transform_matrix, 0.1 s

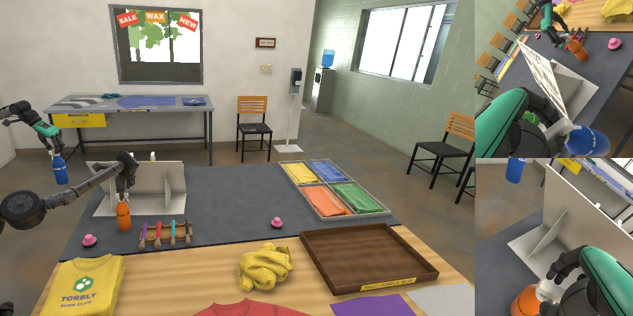R 638 -96 174, -13 3 -99, 22 98 0, 32, tips 15 23 124, 24 70 125, 6 70 125, -10 40 66, -21 40 60. L 456 266 285, 10 9 -99, -69 72 -1, 12, tips 14 -35 123, 22 -62 125, 6 -62 124, -10 -43 56, -22 -42 51. Base. Camera 421 -1167 806, 55 72 -41, 80 -59 4
right matrix: -0.967 0.219 -0.129 0.638 0.217 0.976 0.032 -0.096 0.133 0.003 -0.991 0.174; gripper: 0.032; thumb: 0.015 0.023 0.124; index: 0.024 0.070 0.125; middle: 0.006 0.070 0.125; ring: -0.010 0.040 0.066; little: -0.021 0.040 0.060
left matrix: -0.717 -0.690 0.098 0.456 -0.685 0.724 0.085 0.266 -0.130 -0.006 -0.991 0.285; gripper: 0.012; thumb: 0.014 -0.035 0.123; index: 0.022 -0.062 0.125; middle: 0.006 -0.062 0.124; ring: -0.010 -0.043 0.056; little: -0.022 -0.042 0.051
base: 0.000 0.000 0.000

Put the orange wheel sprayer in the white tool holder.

right matrix: -0.967 0.220 -0.129 0.637 0.217 0.976 0.032 -0.097 0.133 0.003 -0.991 0.175; gripper: 0.025; thumb: 0.016 0.030 0.123; index: 0.023 0.067 0.125; middle: 0.006 0.066 0.124; ring: -0.010 0.040 0.065; little: -0.021 0.040 0.059
left matrix: -0.717 -0.690 0.099 0.456 -0.685 0.724 0.085 0.265 -0.131 -0.007 -0.991 0.286; gripper: 0.000; thumb: 0.016 -0.062 0.111; index: 0.021 -0.046 0.119; middle: 0.005 -0.049 0.118; ring: -0.010 -0.044 0.055
